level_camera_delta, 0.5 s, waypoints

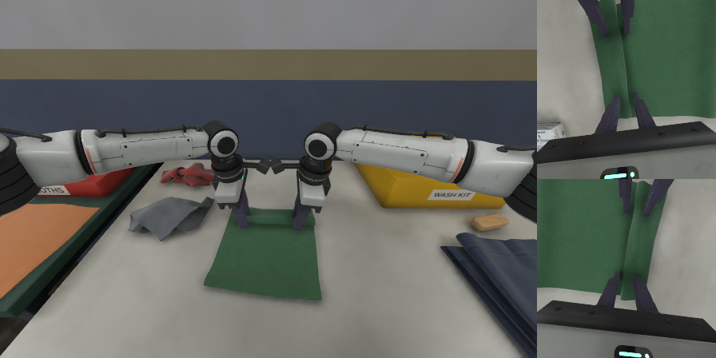R 80 420 390, -10 99 13, 6 -12 99, 31. L -67 421 399, 12 99 12, -6 12 -99, 31. Base. Head 0 36. Camera 446, 0 58 81, 100 0 0

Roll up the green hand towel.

R500506502503500500488 L500506502503500500492 B500500500 E500500
